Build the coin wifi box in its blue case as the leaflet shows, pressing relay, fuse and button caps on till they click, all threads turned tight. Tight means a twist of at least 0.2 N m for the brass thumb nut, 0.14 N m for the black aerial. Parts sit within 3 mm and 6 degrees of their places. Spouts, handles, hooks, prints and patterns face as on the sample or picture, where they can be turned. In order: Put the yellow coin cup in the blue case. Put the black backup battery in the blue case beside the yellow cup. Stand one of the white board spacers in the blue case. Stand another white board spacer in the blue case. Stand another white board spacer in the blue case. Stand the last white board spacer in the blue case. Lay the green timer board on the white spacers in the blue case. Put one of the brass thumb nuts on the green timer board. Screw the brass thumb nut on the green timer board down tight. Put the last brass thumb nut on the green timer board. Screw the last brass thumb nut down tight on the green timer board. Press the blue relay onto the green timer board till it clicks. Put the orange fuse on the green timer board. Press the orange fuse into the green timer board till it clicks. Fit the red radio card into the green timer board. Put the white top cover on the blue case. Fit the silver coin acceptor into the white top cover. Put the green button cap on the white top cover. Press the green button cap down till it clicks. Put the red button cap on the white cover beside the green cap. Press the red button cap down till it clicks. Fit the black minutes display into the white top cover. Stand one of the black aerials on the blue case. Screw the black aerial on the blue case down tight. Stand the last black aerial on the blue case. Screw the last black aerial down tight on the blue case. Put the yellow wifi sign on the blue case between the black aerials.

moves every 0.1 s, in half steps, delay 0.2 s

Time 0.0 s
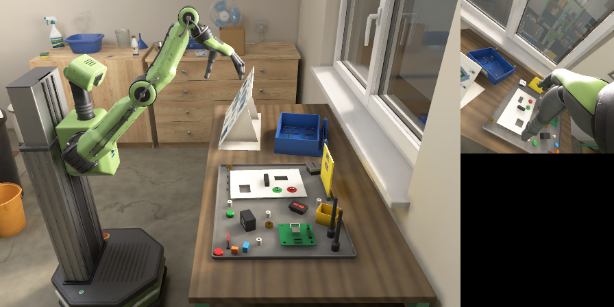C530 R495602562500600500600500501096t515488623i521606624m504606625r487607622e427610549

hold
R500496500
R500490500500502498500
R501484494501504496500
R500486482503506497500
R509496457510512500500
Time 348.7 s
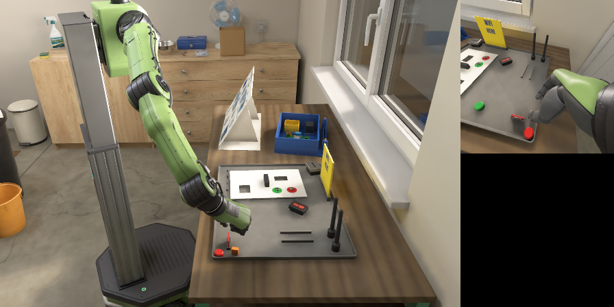C530 R502677453489590542598516492019t516523624i515570626m507543574r490540566e449586476

hold
R495508505499496496500
R492518508495492493500
R492536510492498492500
R495550511488504491500
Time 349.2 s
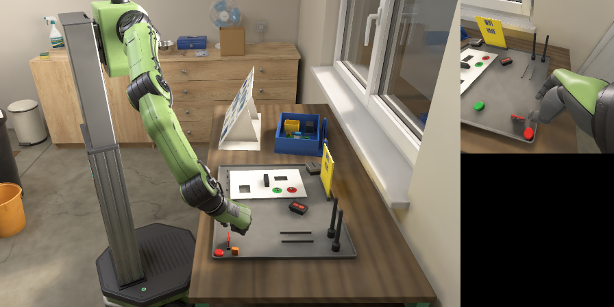C530 R502678454490590541599515493019t516523624i515570626m507543574r490540566e448586476

R498554510486510491500
R501550506485512493500
R501540504489510494500
R501530504493508494500
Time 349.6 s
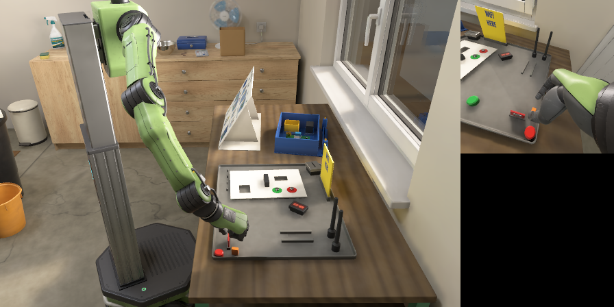C530 R501687456496594534599508490019t516523624i515570626m507543574r490540566e444591477

R502518502495504497500
hold
hold
hold
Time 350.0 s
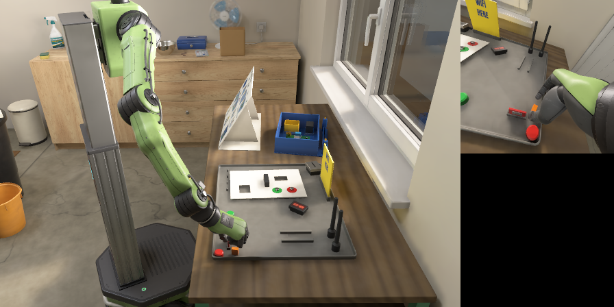C530 R502694456501596529599503484019t516523624i515570626m507543574r490540566e441596478

hold
hold
R498498498
hold
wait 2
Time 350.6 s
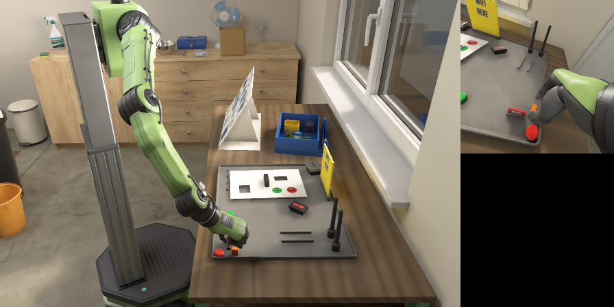C530 R501694456501596528599503484019t516523624i515570626m507543574r490540566e441596478

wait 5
R500500502
hold
hold
R500500500
hold
R502502500500502498500
R502508500500506498500
R502516500498510498500
R504522501497512497500
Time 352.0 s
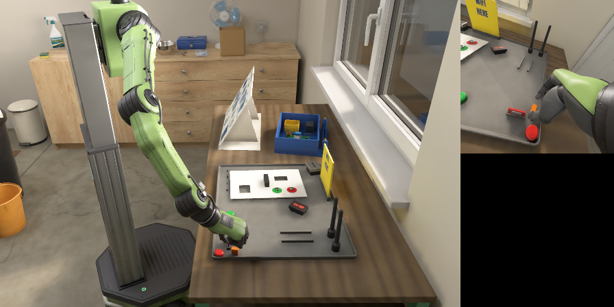C530 R502694456502596528599503484019t516523624i515570626m507543574r490540566e441596478

R504526501493510494500
R502526500493506494500
R500522502493502496500t499504500i500495500
R500514502i500494500
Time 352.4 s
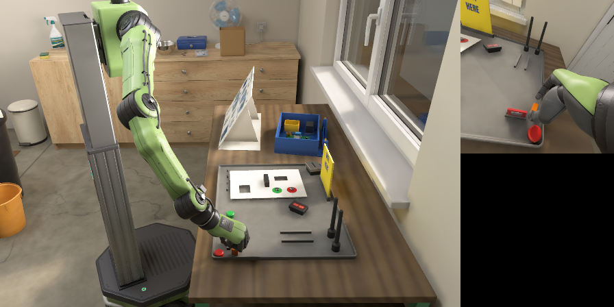C530 R502699456506596526597500477019t516523624i515570626m507543574r490540566e439600480

R500506500498500500500t500504500i501494500
Rt500504500i501494500
Rt500504500i501494500
Rt500504500i500494500
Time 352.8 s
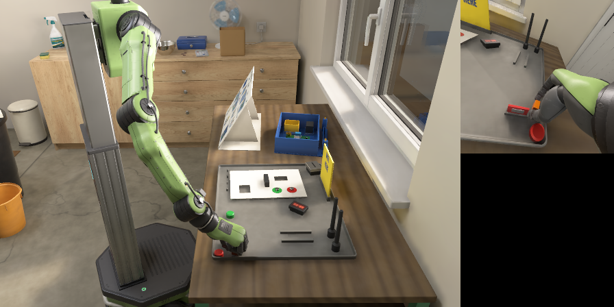C530 R502702456508597522597497476012t515526624i515565626m507543574r490540566e438603481

Rt500501500i500497499
Rt501505499i501494498m500500499r500500499
Rt501509497i502490496m500500497r500500497
Rt501512496i502489496
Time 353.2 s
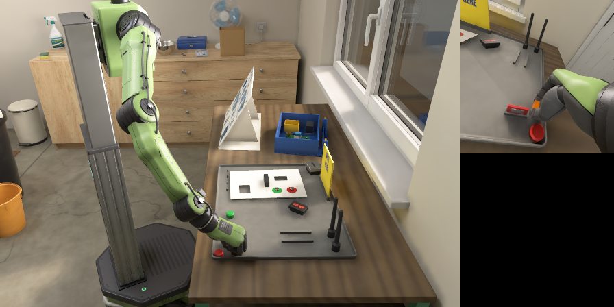C530 R503702456508597522597497475008t515528625i515561626m507543574r490540566e438603481

Rm500500497r500500497
R500496500t501512497m500500497r500500497
R504480499504496501500i502489497m500500497
R512466501508492502500m500500497r500500497
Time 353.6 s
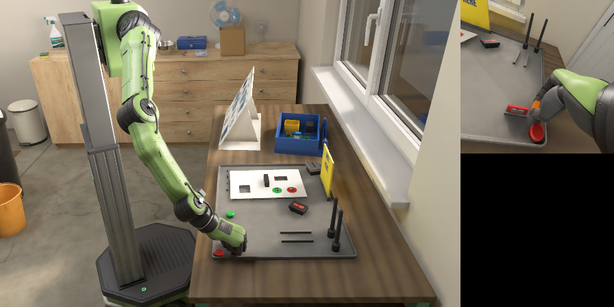C530 R503702456508597522597497475007t515529624i516559625m507544571r490540563e438603481

R534464512506494499500
R556474525504496493500i501488496m500500497r500501497
R576488537499502487500
R585498543493508484500m500500497r500501498
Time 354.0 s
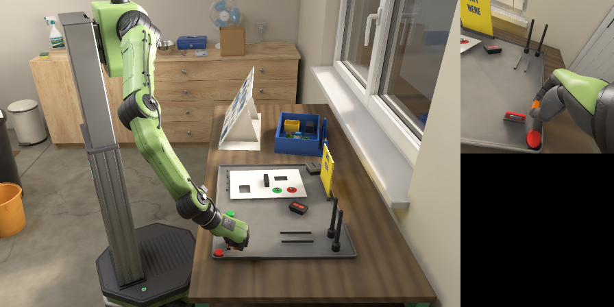C530 R506697456507596526598499479007t515530624i517560626m507544568r490541559e441599479

R589502550491512486500
R588502554491516486500m500501498r500501499
R586498558491518486500
R583494559492518488500
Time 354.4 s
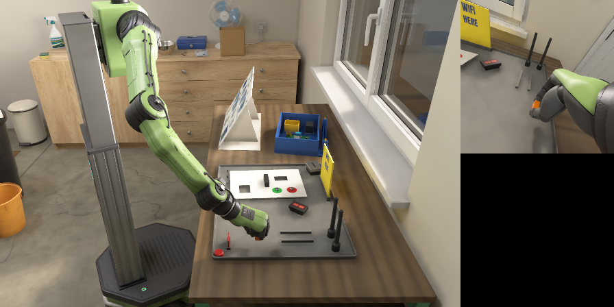C530 R523695465517596522596488475007t515529624i516559626m507544565r490542557e445602481

R583488561492518488500
R578484564492518490500
R575476568493520492500
R570470571495520495500
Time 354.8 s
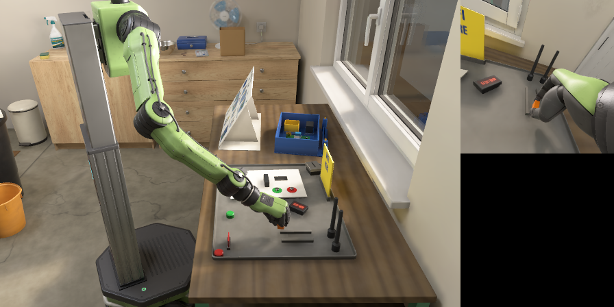C530 R541694477528595514591478464007t515529624i516559626m507545563r490543556e448609486

R566464574497520495500
R559460575497518497500
R555454576498518500500
R547450576500518502500
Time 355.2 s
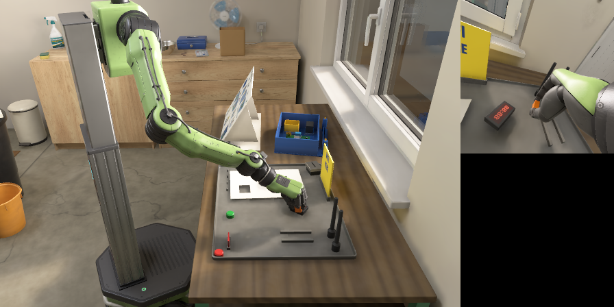C530 R556688491534594506584473452007t515529624i516559626m507545563r490543556e453616493

R540446578501516504500
R534442579503516505500
R525440579505514507500
R518440578505512507500
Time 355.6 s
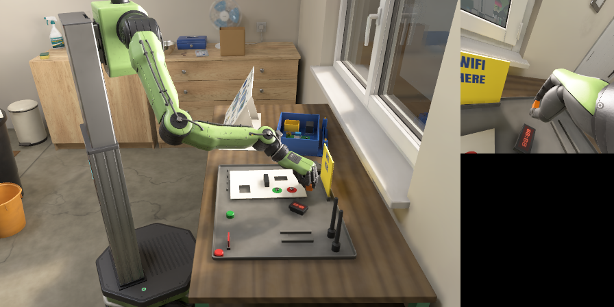C530 R566678507533594501577474442007t515529624i516559626m507545563r490543556e460623502

R511448570505508507500
R507456559505506507500
R504466546505504507500
R500476535503504505500
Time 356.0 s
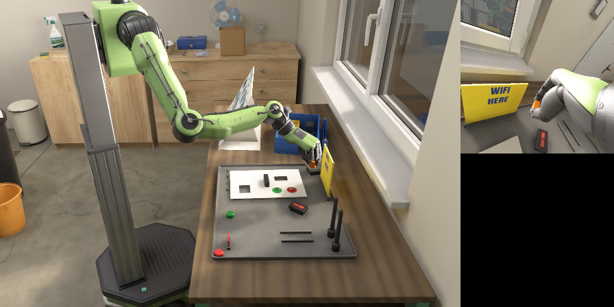C530 R570666523528596502573480435007t515529624i516559626m507545563r490543556e468626512

R500486520503502503500
hold
hold
hold
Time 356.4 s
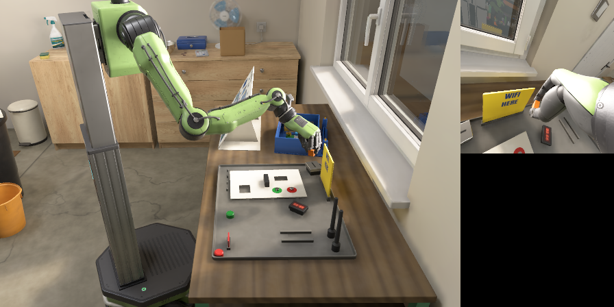C530 R570660531525597504572484433007t515529624i516559626m507545563r490543556e472627517

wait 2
B500500508
B500500522
R502500502 B500500540
B500500554
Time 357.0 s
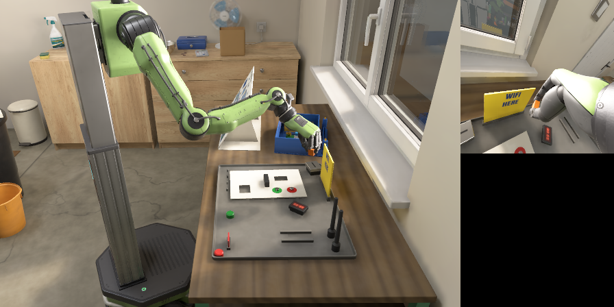C530 R571660532525597504572484433007t515529624i516559626m507545563r490543556e472628518

B500500565
R499498502 B500500571
R499498502 B500500573
B500500571
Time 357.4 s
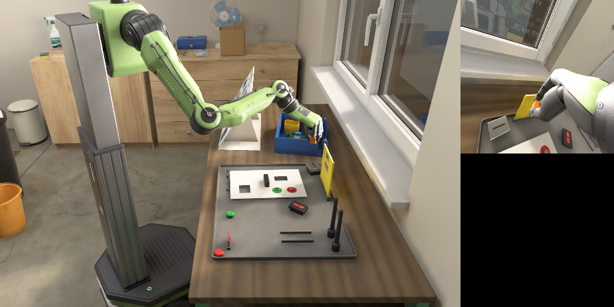C530 R577660558524597508581485444007t515529624i516559626m507545563r490543556e481628530

B500500565
B500500555
R498500499 B500500542
R500500497 B500500526
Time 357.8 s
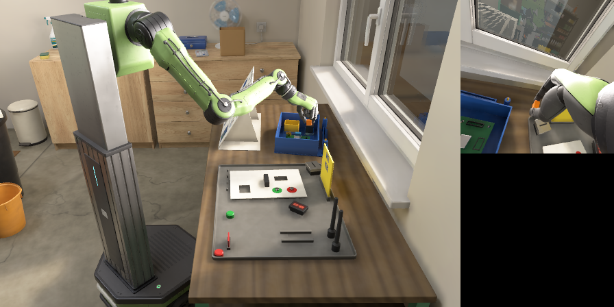C530 R579660596522597513591485462007t515529624i516559626m507545563r490543556e491628549

R501500496 B500500511
R501500496
hold
hold
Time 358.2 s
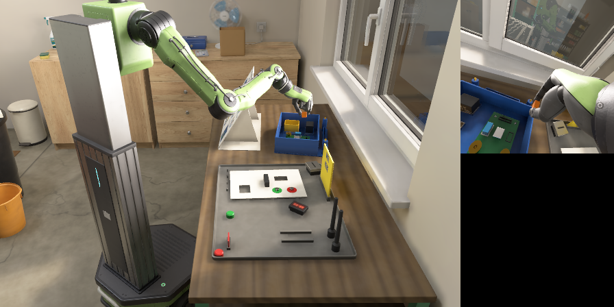C530 R578660612521597514594484470007t515529624i516559626m507545563r490543556e494627557

hold
R498498503
R492492514500500503500
R486490525501500506500
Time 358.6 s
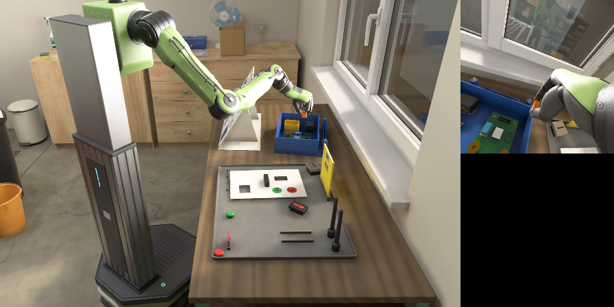C530 R578660611521597514594484470007t515529624i516559626m507545563r490543556e494627557

R482508529502500507500
R483536525504498508500
R491566515505496506500
R498586506506494505500
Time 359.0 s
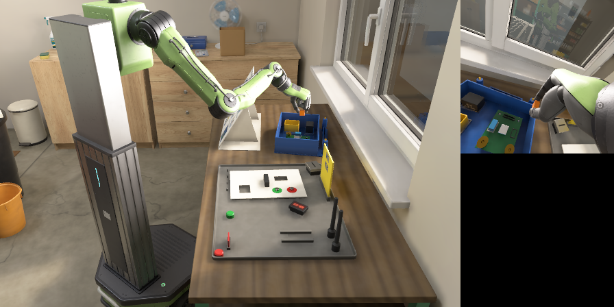C530 R575660615518597515595488470007t515529624i516559626m507545563r490543556e494629560

R499592502506494505500
R499588502504494505500
R499578502502494504500
R499566502503494502500t500511497m500500499r499501499
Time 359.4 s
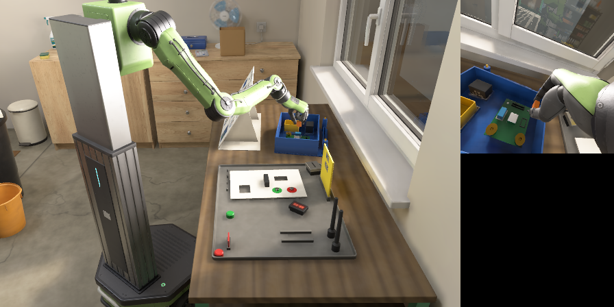C530 R574676618512597520596493473007t515529624i516559626m507545563r490543556e490632563

R499550502503496502500
R500536500
R500518500
R500506500500500500500
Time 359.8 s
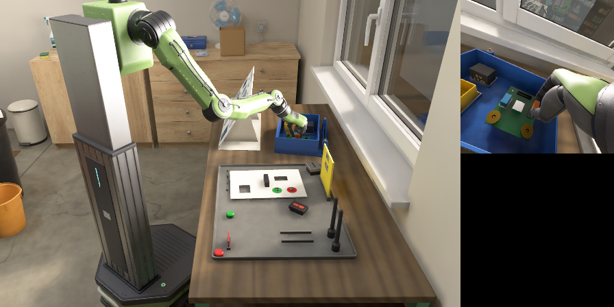C530 R574690618509597522597496477007t515530624i516559626m507545563r489543556e488634566

hold
hold
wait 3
R503502500496502505500
R504504501491504508500
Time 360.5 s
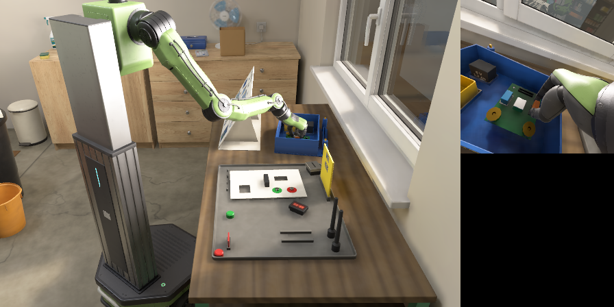C530 R574693618508597522597497477007t515530624i516559626m507545563r489543555e488634567

R503504502489504511500
R502502504489504514500
R499502504489504514500
R499502504490502513500
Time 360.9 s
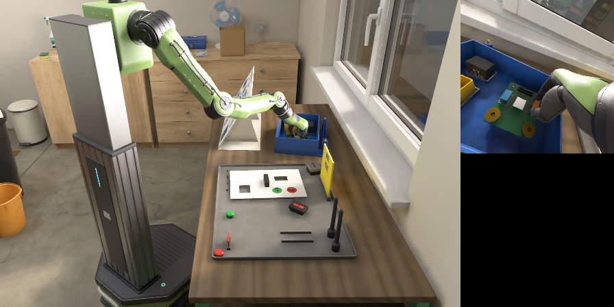C530 R574694618503598517597501475007t515530624i516559626m507545563r489543555e490633571

R499504502
R500504500
R500504500
R500502503500500500500
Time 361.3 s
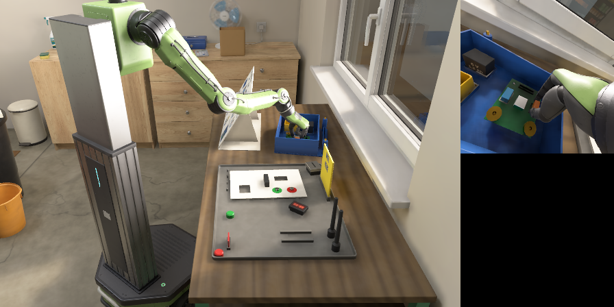C530 R574694619496599511596507473007t515530624i516559626m507545563r489543555e492631577

hold
R502500504
R503500502
R503500500
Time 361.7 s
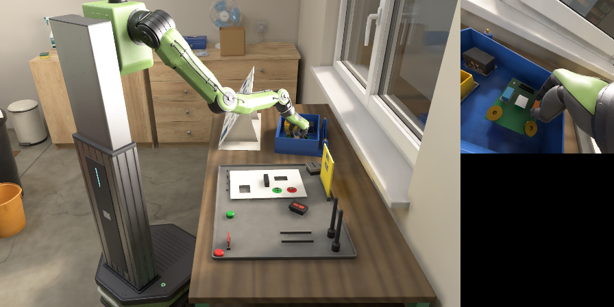C530 R574695619495599511596508473007t515530624i516559626m507545563r489543555e492631577

R503502500500500500500
R503502500
R501502498505500494500
R498502496511500489500
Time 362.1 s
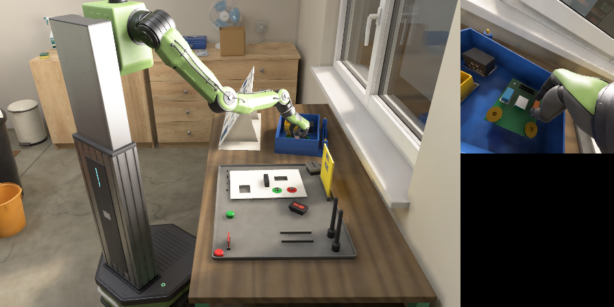C530 R574695619495599512596508473007t515529624i516559626m507545563r489543555e493631578

R496502495515502484500
R496502495515500487500
R496504495509500492500
R497504498
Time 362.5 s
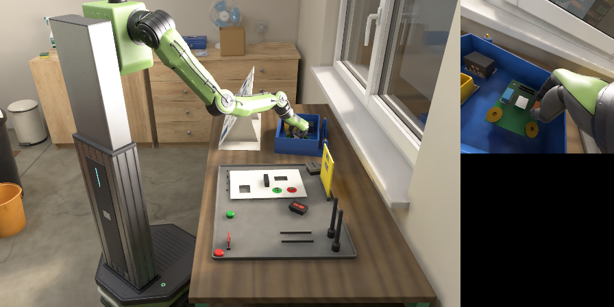C530 R574695619502598518596503473008t514529624i516559625m507545563r489543555e490633573

R498504499501500498500
R498504499
hold
hold
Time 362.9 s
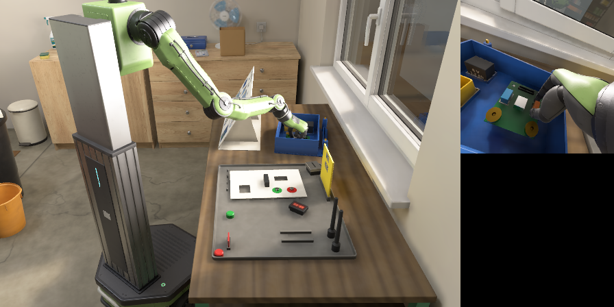C530 R574696618506597522596500474008t515529624i516559625m507545563r489543555e489634570

Rt502512497i502490496
hold
hold
hold
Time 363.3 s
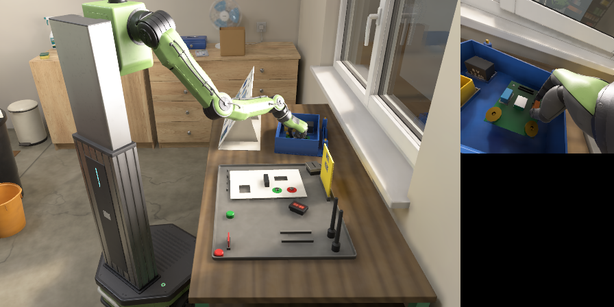C530 R574696618506597523596500474008t515529624i516559625m507545563r489543555e488634570

hold
hold
hold
R500504500t502523493i503480492m500500501r501499502
R503506500t504536484i506467483m500500502
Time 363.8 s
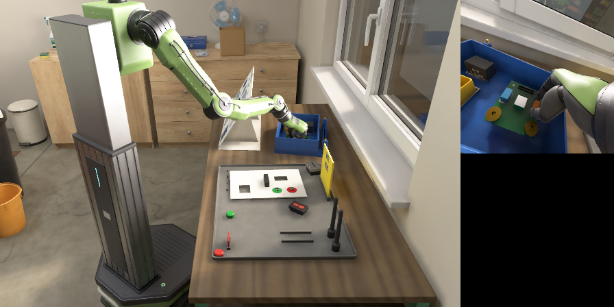C530 R574696618506597523596500474008t516529624i516559625m507545563r489543555e488634570

Rt505542479i508461477m500500501r500500501
R501506498t505542478
R503512500m500500499r500500499
R504516498500500503500i508461476r500500499
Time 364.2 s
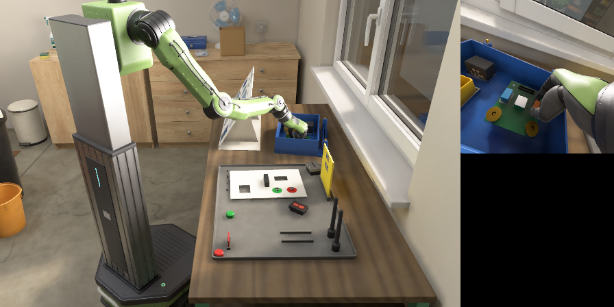C530 R574696618506597523596500474006t516530624i516558625m507545564r490543557e489634570

R505522496t505541479
R507526498
R508530496
R509532495
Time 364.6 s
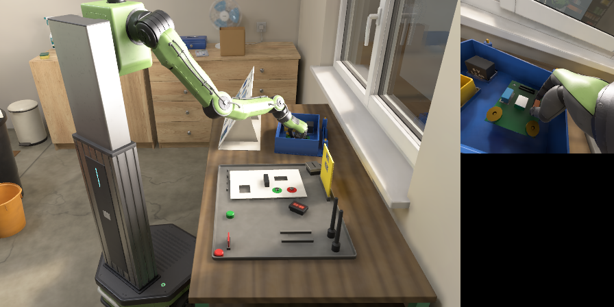C530 R574697619506597523596501474006t516531624i516558625m507545563r490543556e489634572

R508530496
R505530496
hold
R503528492
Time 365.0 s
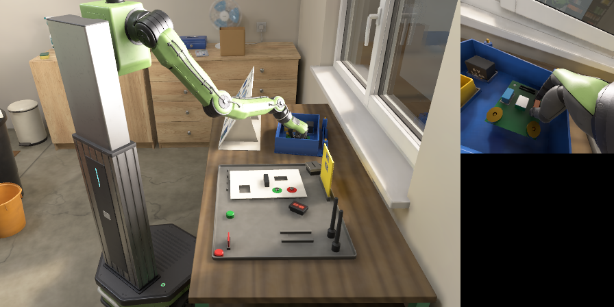C530 R574697619506597523597501474006t515529624i516557624m507545563r490543556e489633573

hold
R505526491
R503520492
R502512494
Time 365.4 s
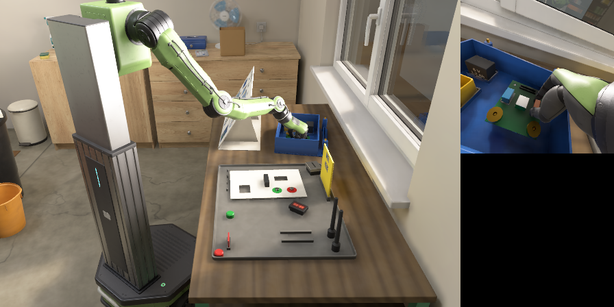C530 R574697619506597524597501474006t515529624i516557624m507545563r490543556e489634573

R501506493499500502500
R499502494
R498500496
R500500497
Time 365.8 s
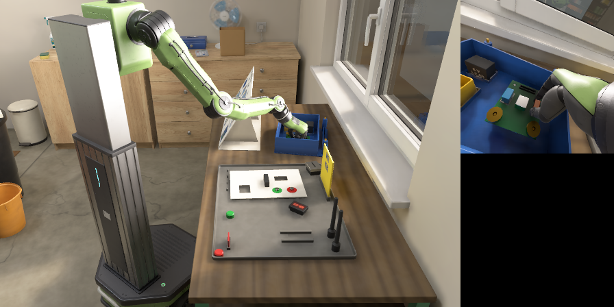C530 R574697619506597523596501474006t515530624i516557624m507545563r490543556e489634571

hold
R500500497500500500500
hold
hold
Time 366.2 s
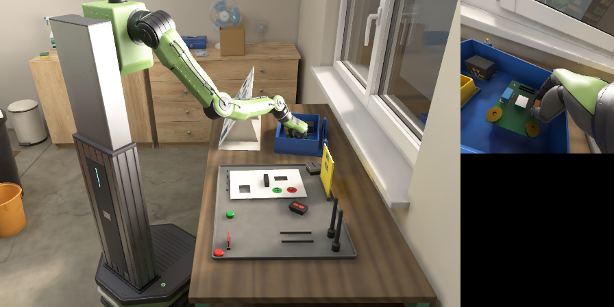C530 R574697619506597523596501474006t515530624i516558625m507545563r490543556e489634571

hold
hold
hold
hold
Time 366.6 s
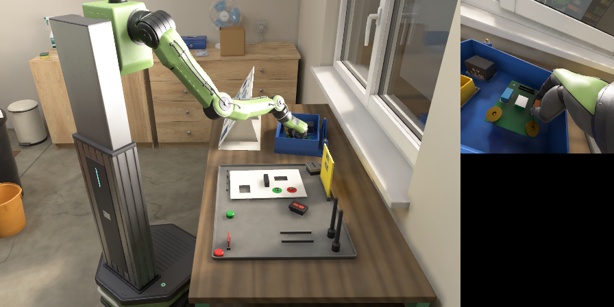C530 R574697619506597523596500474006t515530624i516558625m507545563r490543556e488634570

Rt502522492i503478490
Rt499500500i500499500
Rt500499500i499502500
Rt499498500i497503500
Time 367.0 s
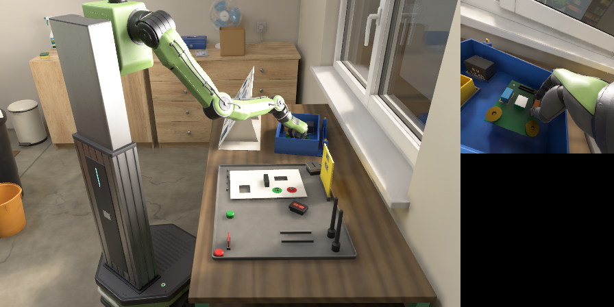C530 R574697618506597523596501473007t516529624i520558625m507545563r490543556e488634570

Rt500497499i499503499
Ri498505500m500499503r500499502
Rt499499500i498505500m500500506r500498506
Rt500501501m499500506r500497507
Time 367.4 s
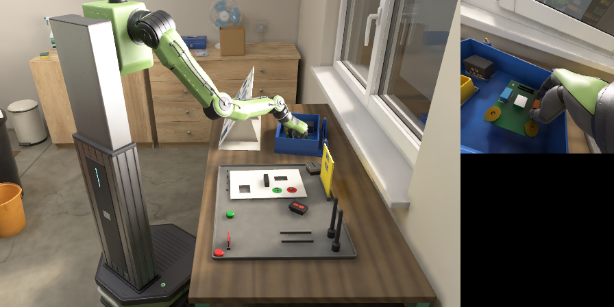C530 R574697618506597523596501473012t516526624i517562625m507545563r490543556e488634570

Rm499500504r500498506
Rt500501500i500501500m499501503r500500505
R502500501m500500502
Rm500500502
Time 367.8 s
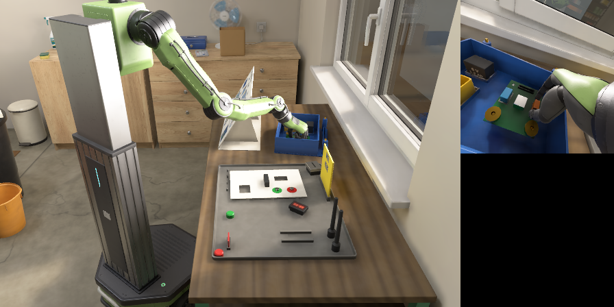C530 R574697618506597523596501473014t515526624i515566625m506544569r490540564e488634570

Rm500500502
R499500502t500501500m500500502
Rm500500502
hold
